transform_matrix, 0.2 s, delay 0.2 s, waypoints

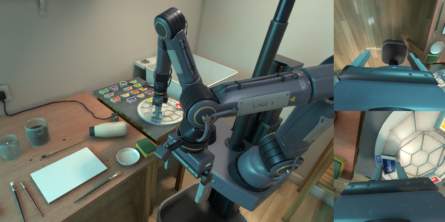R 104 -414 54, 0 0 -100, -78 -63 0, 38. L 427 127 279, 0 0 -100, 0 -100 0, 110. Base. Camera 715 363 720, -55 -63 -55, -79 60 10
right matrix: 0.626 -0.780 0.000 0.104 -0.780 -0.626 0.001 -0.414 -0.001 -0.001 -1.000 0.054; gripper: 0.038
left matrix: 1.000 -0.001 -0.002 0.427 -0.001 -1.000 0.000 0.127 -0.002 0.000 -1.000 0.279; gripper: 0.110
base: 0.000 0.000 0.000

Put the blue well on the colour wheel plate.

right matrix: 0.637 -0.771 0.000 0.104 -0.771 -0.637 0.001 -0.412 -0.001 0.000 -1.000 0.052; gripper: 0.034
left matrix: 1.000 -0.001 0.000 0.427 -0.001 -1.000 0.000 0.127 0.000 0.000 -1.000 0.278
base: 0.000 0.000 0.001
